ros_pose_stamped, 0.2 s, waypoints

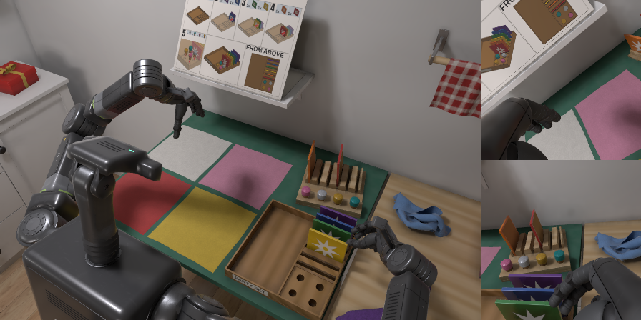R 486 -409 153, 8 70 -71, 99 -15 -4, 20, tips 15 29 124, 24 64 126, 6 64 125, -10 40 66, -22 39 59. L 514 116 313, 0 0 -100, -100 0 0, 96, tips 15 12 123, 21 -106 124, 4 -106 125, -13 -107 122, -28 -104 102. Base. Camera -153 -475 956, 63 40 -67, 51 -86 -3
right_pose: {position: {x: 0.4863, y: -0.4086, z: 0.1525}, orientation: {x: -0.705, y: -0.596, z: -0.278, w: 0.265}}
right_gripper: {position: 0.0196}
right_thumb: {thumb_x: 0.0150, thumb_y: 0.0295, thumb_z: 0.1243}
right_index: {index_x: 0.0240, index_y: 0.0640, index_z: 0.1255}
right_middle: {middle_x: 0.0061, middle_y: 0.0642, middle_z: 0.1253}
right_ring: {ring_x: -0.0098, ring_y: 0.0404, ring_z: 0.0661}
right_little: {little_x: -0.0216, little_y: 0.0392, little_z: 0.0594}
left_pose: {position: {x: 0.5137, y: 0.1157, z: 0.3130}, orientation: {x: 0.707, y: -0.707, z: -0.002, w: 0.000}}
left_gripper: {position: 0.0960}
left_thumb: {thumb_x: 0.0151, thumb_y: 0.0120, thumb_z: 0.1231}
left_index: {index_x: 0.0211, index_y: -0.1057, index_z: 0.1242}
left_middle: {middle_x: 0.0040, middle_y: -0.1062, middle_z: 0.1253}
left_ring: {ring_x: -0.0125, ring_y: -0.1069, ring_z: 0.1215}
left_little: {little_x: -0.0281, little_y: -0.1044, little_z: 0.1022}
base: {forward: 0.0000, left: 0.0000, turn_left: 0.000}

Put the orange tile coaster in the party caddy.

right_pose: {position: {x: 0.4901, y: -0.4062, z: 0.1661}, orientation: {x: -0.721, y: -0.577, z: -0.284, w: 0.258}}
right_gripper: {position: 0.0219}
right_thumb: {thumb_x: 0.0151, thumb_y: 0.0278, thumb_z: 0.1243}
right_index: {index_x: 0.0240, index_y: 0.0656, index_z: 0.1256}
right_middle: {middle_x: 0.0061, middle_y: 0.0657, middle_z: 0.1253}
right_ring: {ring_x: -0.0098, ring_y: 0.0405, ring_z: 0.0655}
right_little: {little_x: -0.0212, little_y: 0.0384, little_z: 0.0589}
left_pose: {position: {x: 0.5135, y: 0.1160, z: 0.3131}, orientation: {x: 0.707, y: -0.707, z: -0.001, w: 0.000}}
base: {forward: 0.0003, left: 0.0000, turn_left: 0.000}
